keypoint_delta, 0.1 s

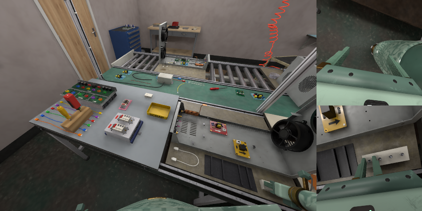R 544 635 89, 12 91 41, 95 1 -31, 18. L -328 797 -19, 9 92 37, 97 -1 -23, 110. Base. Head -2 45. Camera 1471, 0 71 71, 100 0 0

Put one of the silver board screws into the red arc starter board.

R499500500502500500502499500 L500500500 B500500500
